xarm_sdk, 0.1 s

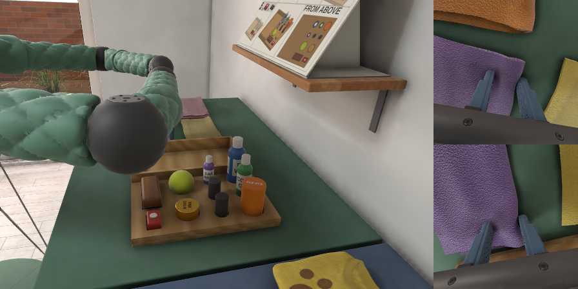R 662 21 18, -1 0 -100, 100 -7 -1, 38. L 675 198 18, -1 0 -100, 100 -7 -1, 34. Base. Camera 587 -893 460, 24 86 -44, 97 -25 4
right.set_servo_cartesian([662.2, 20.6, 18.0, -179.6, -0.2, 85.8])
right.set_gripper_position(295)
left.set_servo_cartesian([675.0, 197.9, 18.2, -179.4, 0.2, 85.9])
left.set_gripper_position(263)
base.move(0.0, 0.0, 0.0)

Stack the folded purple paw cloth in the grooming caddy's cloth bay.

right.set_servo_cartesian([665.8, 19.8, 16.5, -180.2, -0.1, 85.8])
right.set_gripper_position(218)
left.set_servo_cartesian([678.6, 197.1, 16.5, -180.0, 0.2, 85.9])
left.set_gripper_position(232)
base.move(0.1, 0.0, 0.0)
